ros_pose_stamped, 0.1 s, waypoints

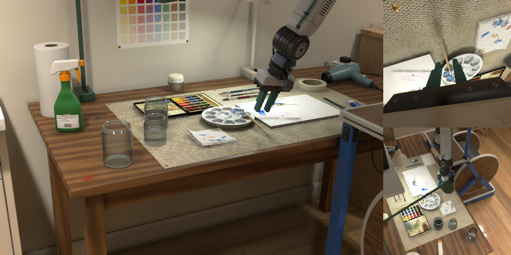R 475 443 819, 29 16 -94, -2 99 16, 26. Camera -720 1260 1332, 83 -40 -38, -43 -90 1
pose: {position: {x: 0.4755, y: 0.4432, z: 0.8194}, orientation: {x: 0.002, y: 0.986, z: 0.082, w: 0.145}}
gripper: {position: 0.0265}

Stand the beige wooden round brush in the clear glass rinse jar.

pose: {position: {x: 0.4755, y: 0.4432, z: 0.7894}, orientation: {x: 0.001, y: 0.986, z: 0.086, w: 0.146}}
gripper: {position: 0.0220}
